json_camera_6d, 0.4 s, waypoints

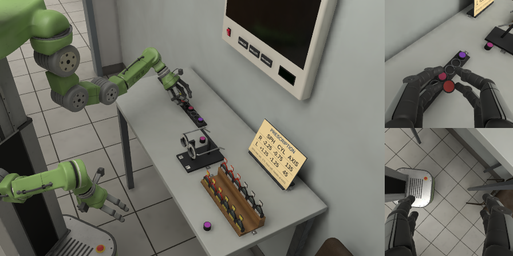R -295 271 1213, 15 56 81, 95 15 -28, 126, tips 18 -74 147, 18 74 147, -18 74 147, -18 -74 147. L -33 -139 1744, 61 74 27, -38 58 -72, 20, tips 18 18 147, 18 -18 147, -18 -19 147, -18 20 147. Base. Camera 1100, 3 -77 -64
{"right": {"position": [-0.295, 0.271, 1.213], "rotation": [0.279, -0.813, 0.511, 0.949, 0.153, -0.275], "gripper": 0.126, "thumb": [0.018, -0.074, 0.147], "index": [0.018, 0.074, 0.147], "middle": [-0.018, 0.074, 0.147], "ring": [-0.018, -0.074, 0.147]}, "left": {"position": [-0.033, -0.139, 1.744], "rotation": [0.693, -0.334, -0.639, -0.383, 0.581, -0.718], "gripper": 0.020, "thumb": [0.018, 0.018, 0.147], "index": [0.018, -0.018, 0.147], "middle": [-0.018, -0.019, 0.147], "ring": [-0.018, 0.020, 0.147]}, "base": [0.000, 0.000, 0.000]}

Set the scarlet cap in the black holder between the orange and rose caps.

{"right": {"position": [-0.295, 0.271, 1.213], "rotation": [0.280, -0.812, 0.512, 0.949, 0.154, -0.275], "gripper": 0.126, "thumb": [0.018, -0.074, 0.147], "index": [0.018, 0.074, 0.147], "middle": [-0.018, 0.074, 0.147], "ring": [-0.018, -0.074, 0.147]}, "left": {"position": [-0.013, -0.140, 1.786], "rotation": [0.661, -0.287, -0.694, -0.474, 0.556, -0.682], "gripper": 0.020, "thumb": [0.018, 0.018, 0.147], "index": [0.018, -0.018, 0.147], "middle": [-0.018, -0.013, 0.145], "ring": [-0.018, 0.014, 0.145]}, "base": [0.000, 0.000, 0.000]}
